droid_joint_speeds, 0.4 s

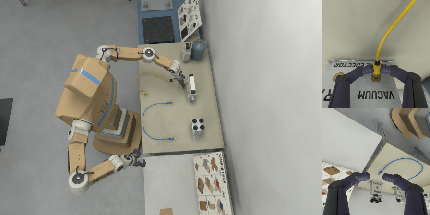R joints -40 121 32 125 -40 3 19, 399 -309 194, 34 29 -89, -65 76 0, 26, tips 0 -21 130, 0 21 131. L joints 82 21 -100 37 -60 -7 37, 594 356 51, 32 11 -94, -33 94 0, 10, tips 0 15 129, 0 -12 130. Torso joints 568. Base. Camera 536 -451 1642, -5 33 -94, 98 19 1

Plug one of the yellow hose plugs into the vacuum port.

[-0.02, 0.02, 0.01, -0.02, 0.01, 0.01, 0.00, 0.80, 0.000, 0.000, 0.000, 0.000, 0.000, 0.000, -0.01, -0.51, -1.11, -0.85, 0.34, 1.10, 0.32, 1.00, 0.000, -0.007, -0.005, 0.000, 0.010, -0.009, 0.001, 0.000, 0.000, 0.000]
